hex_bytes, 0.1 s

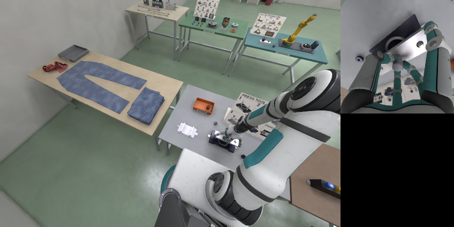R 433 823 284, 0 100 0, 44 0 90, 18, tips 0 -16 145, 89 -29 145, 11 14 146, -10 14 145, -89 -29 145. Base. Camera 1790, 0 86 51, 100 0 0

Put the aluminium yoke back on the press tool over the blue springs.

800800800800800800F6880079183B80080080083A86683A7C6853834800800800800800800
